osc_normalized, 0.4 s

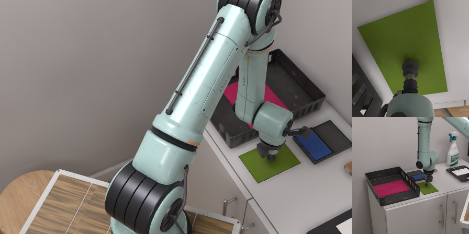R 660 -267 17, 13 -7 -99, -75 -66 -5, 0. Camera -77 -262 1068, 59 23 -77, 32 -95 -4

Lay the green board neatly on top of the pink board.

[0.018, 0.021, -0.052, 0.000, 0.000, 0.000, 1.00]
